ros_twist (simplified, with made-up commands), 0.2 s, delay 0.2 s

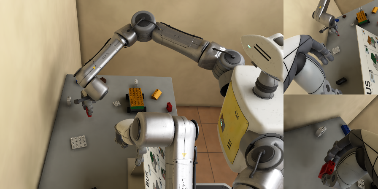R 666 -287 70, 0 0 -100, 37 -93 0, 26, tips 15 28 134, 26 70 135, 7 71 135, -11 44 62. L 479 182 370, 0 0 -100, -45 89 0, 67, tips 12 -9 134, 25 -92 136, 7 -92 135, -11 -43 71. Base. Camera 510 738 1076, -6 -75 -66, -100 3 6

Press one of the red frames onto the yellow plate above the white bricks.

right_twist: {linear: {x: -0.181, y: -0.117, z: 0.050}, angular: {x: -0.01, y: 0.01, z: -0.26}}
right_gripper: {position: 0.011}
right_thumb: {thumb_x: 0.000, thumb_y: -0.004, thumb_z: 0.005}
right_index: {index_x: 0.000, index_y: 0.000, index_z: 0.000}
right_middle: {middle_x: -0.003, middle_y: -0.005, middle_z: -0.004}
right_ring: {ring_x: 0.000, ring_y: 0.010, ring_z: -0.003}
left_twist: {linear: {x: -0.002, y: -0.002, z: 0.001}, angular: {x: 0.00, y: 0.00, z: 0.00}}
left_gripper: {position: 0.067}
left_thumb: {thumb_x: 0.000, thumb_y: 0.000, thumb_z: 0.000}
left_index: {index_x: 0.000, index_y: 0.000, index_z: 0.000}
left_middle: {middle_x: 0.000, middle_y: 0.000, middle_z: 0.000}
left_ring: {ring_x: 0.000, ring_y: 0.000, ring_z: 0.000}
cmd_vel: {linear: {x: 0.000, y: 0.000}, angular: {z: 0.00}}
